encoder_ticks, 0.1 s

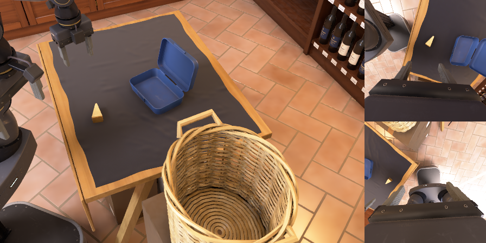R joints -53 32 -6 52 -11 111 45, 375 43 483, 0 0 -100, 0 -100 0, 110. L joints 49 -18 16 107 -12 80 -61, 251 404 325, -1 0 -100, 48 88 0, 70. Torso joints 512. Camera 883 -333 1067, -24 62 -75, 93 37 0
1444,2415,1980,2638,1924,3309,2561,110,2606,1848,2228,3262,1909,2953,1352,70,512

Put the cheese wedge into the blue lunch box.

1444,2415,1980,2638,1924,3308,2561,110,2596,1886,2169,3342,1886,2824,1240,70,512
